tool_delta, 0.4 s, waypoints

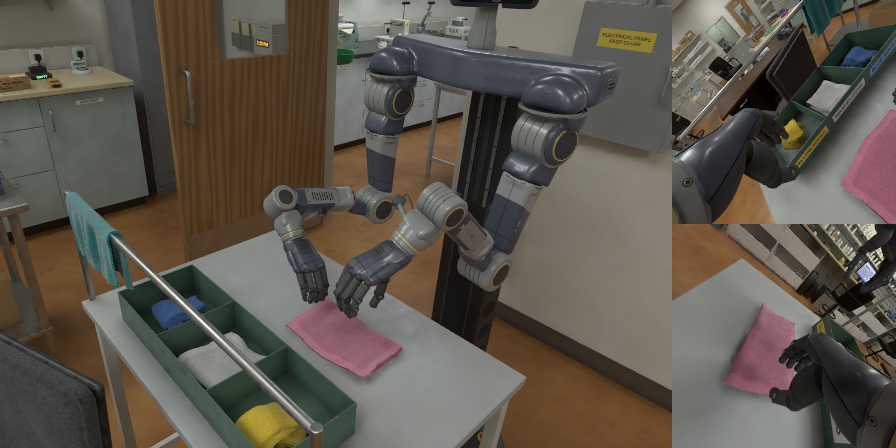R -29 719 1012, 7 99 -10, 55 -12 -82, 41, tips 15 19 125, 21 75 126, 4 75 126, -13 76 122, -27 77 109. L 66 564 763, -12 99 -2, 93 12 34, 43, tips 15 -18 124, 21 -76 125, 4 -76 125, -12 -76 122, -27 -78 109. Base. Camera 794, 2 46 89, 100 -4 0

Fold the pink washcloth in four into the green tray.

R498500515504502484499t500500500i500500500m500500500r500500500l500500500 L490482488497498504501t500500500r500500500l500500500 B500500500
